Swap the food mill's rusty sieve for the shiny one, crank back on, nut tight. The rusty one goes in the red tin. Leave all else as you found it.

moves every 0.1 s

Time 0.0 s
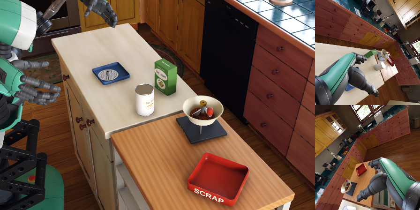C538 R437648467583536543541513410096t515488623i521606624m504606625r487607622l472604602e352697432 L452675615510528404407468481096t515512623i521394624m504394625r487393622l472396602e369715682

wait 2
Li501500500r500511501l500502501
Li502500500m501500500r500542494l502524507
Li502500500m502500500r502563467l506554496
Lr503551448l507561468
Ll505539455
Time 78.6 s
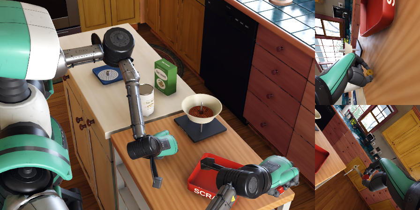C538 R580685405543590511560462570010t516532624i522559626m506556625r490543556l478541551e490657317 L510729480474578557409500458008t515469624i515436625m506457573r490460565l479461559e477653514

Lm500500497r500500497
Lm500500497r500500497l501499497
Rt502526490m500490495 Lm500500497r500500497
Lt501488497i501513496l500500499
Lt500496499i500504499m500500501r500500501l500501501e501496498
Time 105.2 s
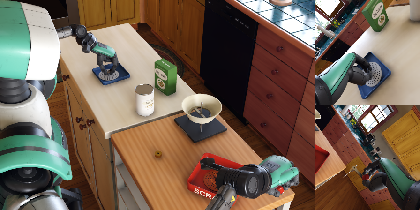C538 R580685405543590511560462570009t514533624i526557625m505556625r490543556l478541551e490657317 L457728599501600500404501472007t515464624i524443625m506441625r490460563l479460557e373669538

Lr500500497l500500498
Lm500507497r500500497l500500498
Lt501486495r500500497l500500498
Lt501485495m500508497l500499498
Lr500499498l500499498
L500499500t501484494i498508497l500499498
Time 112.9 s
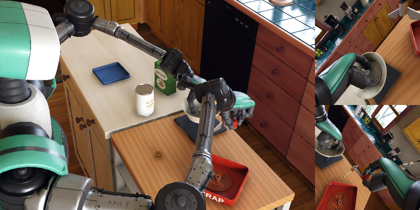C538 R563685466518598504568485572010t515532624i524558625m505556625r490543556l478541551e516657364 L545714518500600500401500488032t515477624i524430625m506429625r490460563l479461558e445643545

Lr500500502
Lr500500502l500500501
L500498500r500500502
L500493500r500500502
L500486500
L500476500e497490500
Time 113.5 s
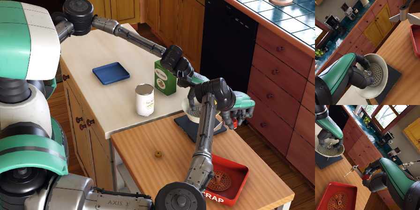C538 R563685467518598504568485572010t515532624i524558625m505556625r490543556l478541551e516657364 L546710518500600500401500488032t515477624i524430625m507429625r490460566l479461559e444642545

L499468500e496486500
L497463498501502500500
L493467494501504500500t500503500i500497500m500497500
L487477487500510500500t500506500i500494500m500494500
L481490480500515501500
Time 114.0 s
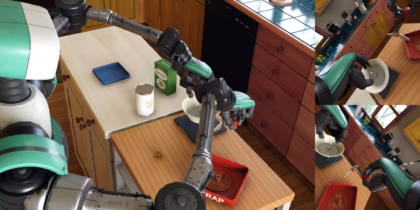C538 R563685466518598504568485572010t515532624i524558625m505556625r490543556l478541551e516657364 L542695514501600501400501498040t515481624i524426625m507425625r490460566l479461559e440637546

L477497477500518501500
L476499476500518500500
L476500476499518500500
L476500476499518501500
L477500477500518501500
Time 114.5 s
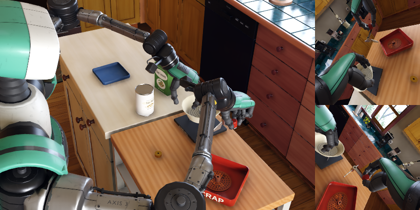C538 R562685466518598504568485572010t515532624i524558625m505556625r490543556l478541551e516657364 L529695502500600500405500531044t515483624i524424625m507423625r490460566l479461559e432639549

R500499501 L477501477500518500500e490500502
R498500506t506526490i496481492m500491496 L476503476499518500500
R496500514500500502500 L475506476499518501500
R493499528499500504500 L475514476500517501500
R490499540499500505500 L476523476500515500500
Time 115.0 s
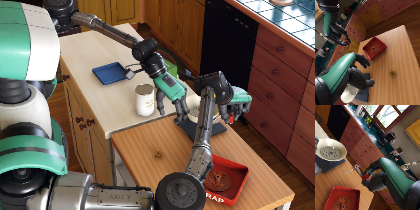C538 R560685475514599503568488572010t517532624i521559626m505555625r490543556l478541551e517657370 L517700489501600501419500559044t515483624i524424625m507423625r490460566l479461559e428641550

R488499549498500505500 L480532480499510500500
R487499553499500506500t501527490m500494497e494491554 L484537485499506500500
R486499554499500506500 L488539489
R487499551499500506500 L491537491
R489503542499500505500e483490546 L493529493e506506499
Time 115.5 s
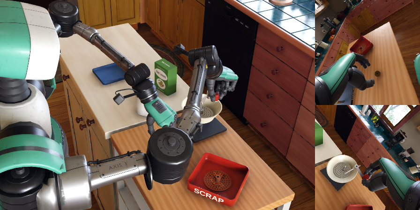C538 R552686501502600500569499573010t517532624i521560626m505555625r490543556l478541551e513653398 L510719483500600500424500565044t515483624i524424625m507423625r490460566l479461559e430646550

R493506531500500503500e486489534 L495518495
R497512516t500526490e493493518 L498508498500500500500
R499517505501500501500e498498504
R500517500
R500514499t500523491i499481492m501494497
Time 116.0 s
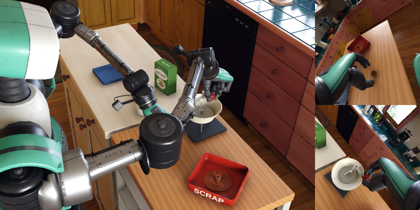C538 R551693507500600500569500573010t516532624i521559626m505555625r490543556l478541551e509650407 L509722482500600500424500565044t515483624i524424625m507423625r490460566l479461559e431647550

R499509500t499518494i500484493m501496498
hold
Ri497485494
Rt503518494i496487495m499493497 L500499499
hold
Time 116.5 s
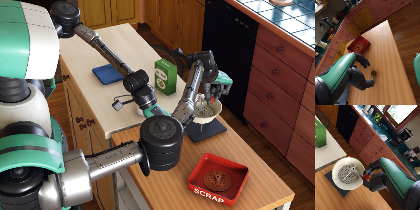C538 R551694507500600500569500573010t512532624i524557625m506557625r490543556l478541551e509652407 L509722482500600500424500565044t515483624i524424625m507423625r490460566l479461559e431647550

Rt505518494
hold
hold
R503500501 L499504499
R506501501t505519494 L499509497t500496500i500502500m500503500
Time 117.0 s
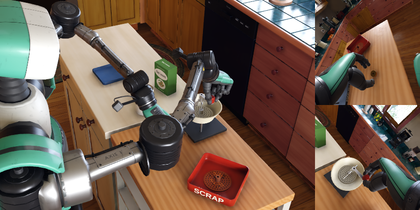C538 R552695508500600500569500573010t513532624i524558625m505557625r490543556l478541551e509652407 L509723482500600500424500565044t515483624i524424625m507423625r490460566l479461559e432647550

R504502501 L499513497t500495500i500504500m500505500
R502503500t505520493i497486494 L500514498
R500504500t505521493i497485494 L500512499t500496499i500501500m500501499
R500504500 L499510500t501489498i499504500m500504499r500500498l500500498
R498502499m500493497 L499506500t500496500i500504500m500505500r499500500l501500500
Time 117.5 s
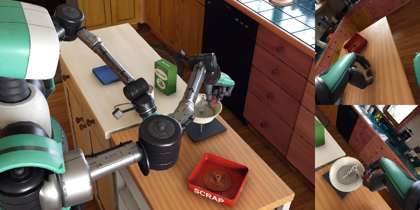C538 R553696508500600500569500573010t514532624i523558625m505557625r490543556l478541551e508653408 L509730481500600500424500565029t516473623i523429625m506429624r490460565l479461559e434649549

R498501498t505524491i497483493m500492496 Lt500493501i500509501m500510501r500500501l500500501
Rt506527490i497482492m500491496 L500500500t500501500i500501500m500500501r500500501l500500501
R502500500 Lt501487497i499506499m500505498r500500498l500500499
R503500502 Lt500498500i500504500m500504500r500499500l501500500
R503501502 Lt499499501m500504500r500500501
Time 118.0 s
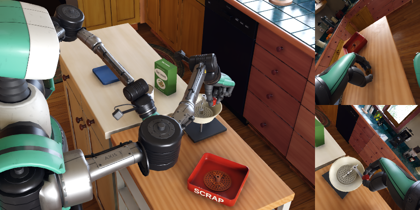C538 R553697508500600500569500573010t514532624i523558625m505556625r490543556l478541551e508653408 L509730481500600500424500565018t516469624i524436626m507435625r490460565l479461559e434650549

R501503501 Lt500498499i500501499m500502499r500500501
R499504501 Lt501484494i499504498m499505497r500500497l500500498
Lt503474489i498509496m499509495
R499502501 Lm499511495l501500497
Li499512496m500513495r500500497l501500497
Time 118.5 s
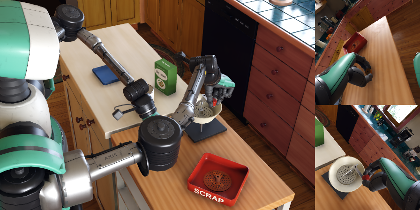C538 R553698508500600501569500573010t514532624i523558625m505556625r490543556l478541551e508653409 L509730481500600500424500565014t516465622i523436625m506435625r490460563l479461557e434650549

R499501500 Lt502478492
Lr500500497l500500498
Lr500500497l500500498
hold
Lr500499497l500499498
R499500501
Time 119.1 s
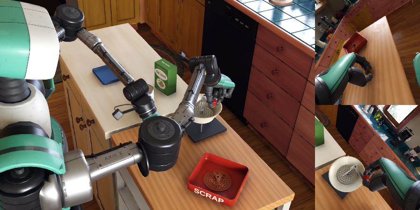C538 R553698508500600501569500573010t514532625i523558625m505556625r490543556l478541551e508654409 L509730481500600500424500565014t516465623i524437625m507435625r490460558l479461553e434650549

R499497501
R499493501 Lr499499499l500499499
R499491500
R499491499
Lr500499499l500499499
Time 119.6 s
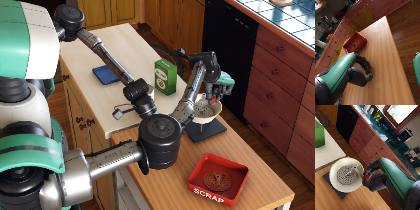C538 R553695508500600500569500573010t515532625i523558625m505556625r490543556l478541551e508652409 L509730481500600500424500565014t516465623i524437625m507435625r490458557l478459552e434650549

R499498499
hold
hold
hold
R498501498
R495502496
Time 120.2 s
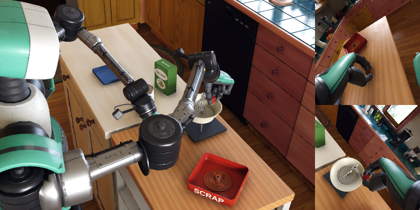C538 R552695508500600500569500573010t515532625i523558625m505556625r490543556l478541551e508652408 L509730481500600500424500565014t516465623i524437625m507435625r490458556l478458551e434650549

R496503496
R499503498
R500503500
R499503500t504527489
R498502499
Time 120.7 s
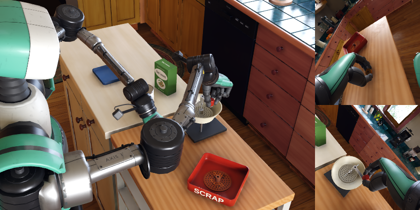C538 R551697507500600500569500573010t515532624i523558625m505556625r490543556l478541551e509653406 L509730481500600500424500565014t516465623i524437625m507435625r490458556l478458551e434650549

R498501498
R500500499
R502500500
R503500501
R503500501
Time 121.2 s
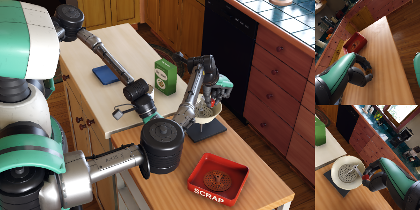C538 R552697507500600500569500573010t515532624i523558625m505556625r490543556l478541551e509654406 L509730481500600500424500565014t516465623i524437625m507435625r490458556l478458551e434650549

R501502501
R499504500
R499503500
hold
hold
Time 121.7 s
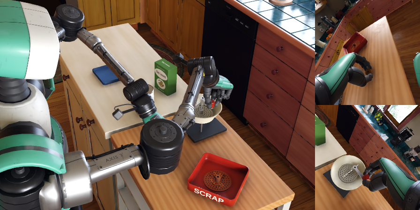C538 R552699507500600500569500573010t514532624i523558625m505556625r490543556l478541551e509654407 L509730481500600500424500565014t516465623i524437625m507435625r490458556l478458551e434650549

hold
hold
R499500500496500498500 L500494500t503477491m499514494r500499500
R498501501492500496500 L500488500
R498502502489500494500 L500479500
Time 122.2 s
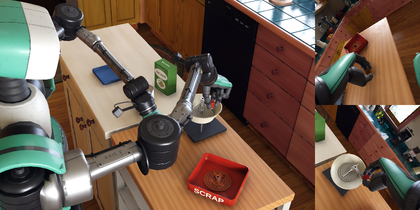C538 R552699507503600493569503573010t514532624i523558625m505556625r490543556l478541551e507653409 L509727481500600500424500565014t517465623i524437625m507436625r490457556l478458551e433649550

R498505502489500494500 L499472500
R498509500493500496500 L498465501500498500500
R499511499 L497461502500497500500
R500510498 L495456501500496500500e484487503
R501508499 L494454502500495500500e485487502
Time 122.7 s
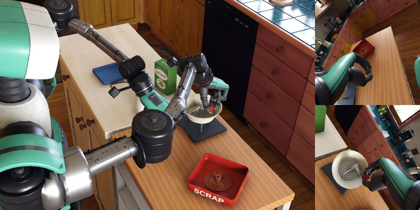C538 R551703507508599485569505572010t515532624i523558625m505556625r490543556l478541551e504654415 L507707482501600500421501561014t517466623i524437625m507436625r490457556l478458551e427644551

R501504499499500500500e499498501 L493456503501495500500e486489501
R500501499 L494462502501496501500
L496472501500497501500
L498483501
L500492500
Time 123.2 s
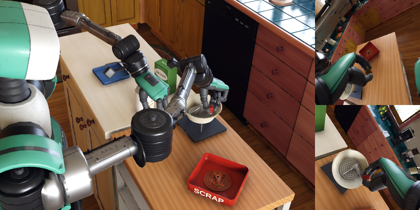C538 R551704507508599485569506572010t515532624i523558625m505556625r490543556l478541551e504653415 L505692483500600500418500557014t517466623i524437625m507436625r490457556l478458551e421641551

L500497500500500500500
hold
Rt503527490i497483493m500491495
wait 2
Rt501514496i499491497m500495498 Lt501477490i497511497
R500500499500499500500t500500499i501500500m500500501
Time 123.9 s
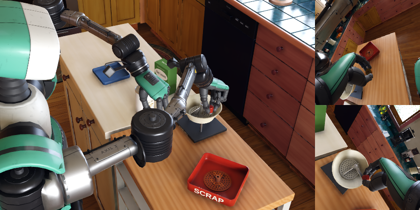C538 R551704507508599485569506572010t515532625i523558625m506556625r490543556l478541551e504653415 L505692483500600500418500557014t517465623i524437625m506436625r490457556l478458551e421641551

Rt500499500i500501500m500501500
Rt500499500i499502500m500502500
Rt500499500i499502500m500502499
R500498500t500498500i500502500m500503500
R500493500t500493499i500508499m500512499r500498504l500500502
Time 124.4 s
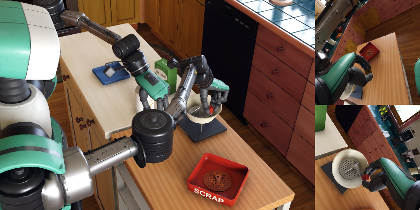C538 R551704507508599485568506573016t515529625i523562626m506559626r490543556l478541551e504653414 L505692483500600500418500557014t517465623i523436625m506436625r490457556l478458551e421641551

R500484500t500489500i500513500m500516500l500499503
R500471499m500514500r500498507l501498506
R503463495502500499500i501507500m501507500
R512470481506500495500l500500503 Lt500478491i499512496
R522483466511499492500r500500502l500500502 L501499500500499500500
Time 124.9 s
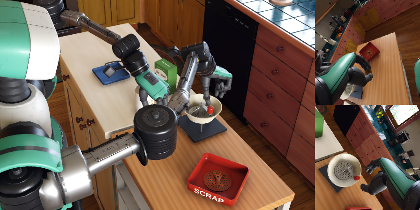C538 R553691504511599488568501573042t515518625i524575625m506575625r490541563l479540557e508648409 L505692483500600500418500557014t517465623i523436625m506436625r490457556l478458551e421641551

R528495456514499490500r500500502l500500502e528503431 L504500501500494500500
R530501453515499490500r500500502 L507500504500489500500
R529503453515499490500r500500502 L509499507500485500500
R528504455515499490500 L510499509500482500500
R527503457515499490500 L510499510500481500500
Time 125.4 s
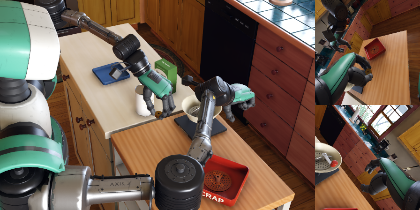C538 R570690482530594515564469570042t515518625i524575625m507575625r490540566l478539559e517653374 L508692486500600500408500538014t516465623i523437625m506436625r490457556l478458551e422640551

R526503460514499491500e496515452 L510500510500481499500
R520502470510499493500 L511500509501481499500
R512502482506500495500 L511500509501481500500
R505501492 L511499510500481500500e512492496
R502500498501500499500 L510499511500481500500e511491496
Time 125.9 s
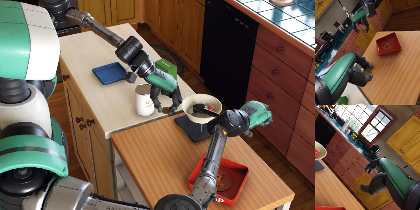C538 R579691470540587530558451565042t515518625i524575625m507575625r490540566l478540559e515659358 L514692491500600500400500505014t516465623i523437625m506436625r490457556l478458551e427638550

L510499510500481500500
L511500509500481500500
L511500509500481500500
L511500509500481500500
L511500509500481500500
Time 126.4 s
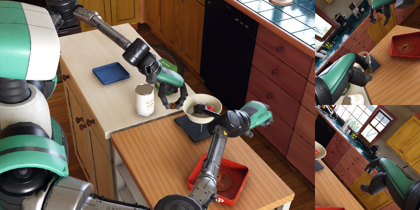C538 R579691470540586530558450565042t515518625i524575625m507575625r490540566l478540559e515659358 L520692496500600500405500470014t516465623i523437625m506436625r490457556l478458551e434635548

L510500509501481500500
L510499510501481500500e516491492
L511499510500481499500
L511499509500481499500
L511501509500481500500
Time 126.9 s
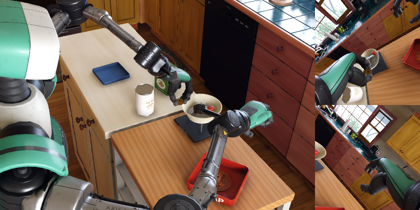C538 R579691470540587530558451565042t515518625i524575625m507575625r490540566l478540559e515659358 L525692501501600500420500439014t516465623i523437625m506436625r490457556l478458551e443632543

L511500510500481500500
L511500510501481500500
L511499509501481500500e517496489
L511500509500481500500e517496488
L511500510500481500500e516496488
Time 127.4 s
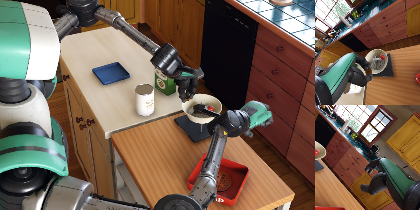C538 R579691470540587530558451565042t515518625i524575625m507575625r490540566l478540559e515659358 L531692506500600500446500416014t516465623i523437625m506436625r490457556l478458551e452631538

L510500510500481500500
L510499510500481500500
L511500510501481500500
L511500509501481499500
L511500509500481499500
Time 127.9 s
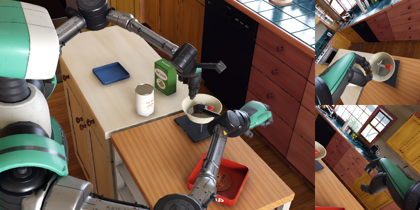C538 R579691470540587530558451565042t515518625i524575625m507575625r490540566l478540559e515659358 L537692511500600500478501402014t516465623i523437625m506436625r490457556l478458551e460631532

L511499510500481500500
L510499510500481500500t500478490
L510499510500481499500
L511500510501481499500e516503483
L510504509501482500500e515503482
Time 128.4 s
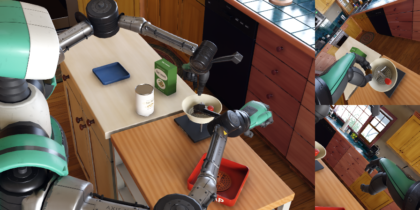C538 R579691470540587530558451565042t515518625i524575625m507575625r490540566l478540559e515659358 L542692516500600500513500401014t515466623i523438625m506436625r490457556l478458551e468634524

L509507508500484500500
L506513506500490500500
L503518503500496500500
L500518501
L499515500
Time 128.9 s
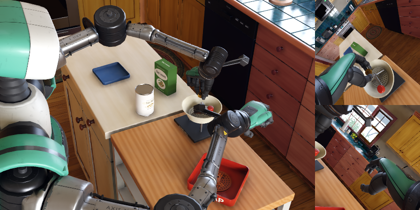C538 R579691470540587530558451565042t515518625i524575625m507575625r490540566l478540559e515659358 L545699519500600500528500404014t515466623i523438625m506436625r490457556l478458551e473638520

L499508500
hold
L500499500
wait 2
L502500498
L504501496
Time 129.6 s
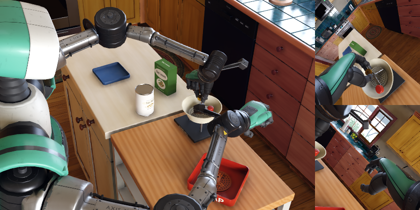C538 R579691470540587530558451565042t515518625i524575625m507575625r490540566l478540559e515659358 L545701519500600500528500404014t515466623i523438625m506436625r490457556l478458551e473639519

L503503496
L501505498
L500506499t503477491
L500505500
hold
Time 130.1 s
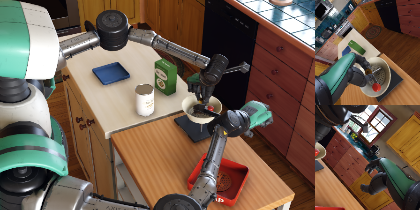C538 R579691470540587530558451565042t515518625i524575625m507575625r490540566l478540559e515659358 L546704518500600500528500404014t515466623i523438625m506436625r490457556l478458551e474641518

hold
hold
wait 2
L500501499500515500500
L499501498500530500500
L499501498499538500500e478488526
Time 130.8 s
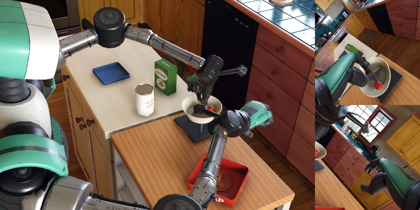C538 R579691470540587530558451565042t515518625i524575625m507575625r490540566l478540559e515659358 L546704518500600501509501400014t515466623i523438625m506436625r490457556l478458551e471639523

L499502498499539501500
L498502498500539501500
L498502498500539500500
L498502498500539500500e471499525
L497503498499539501500
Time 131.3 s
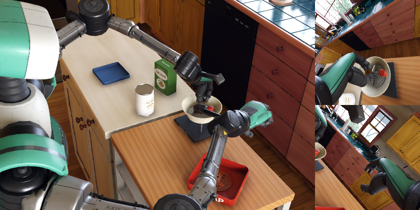C538 R579691470540587530558451565042t515518625i524575625m507575625r490540566l478540559e515659358 L546704518501600501443501418014t515466623i523438625m506436625r490457556l478458551e457636536

L497503498499539501500
L497503498500539501500e475503517
L497503498500539501500
L497503498499539501500
L497503499499538501500
